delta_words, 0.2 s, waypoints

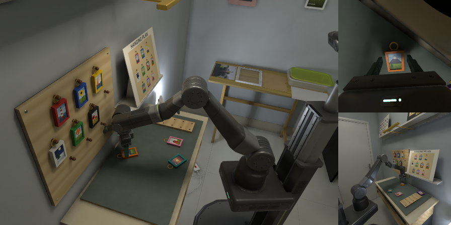R -174 900 895, 0 100 0, -35 0 94, 69. Base. Camera 953, 3 59 81, 100 -6 0

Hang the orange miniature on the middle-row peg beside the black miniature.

R down 6 tipaway 0 close 1
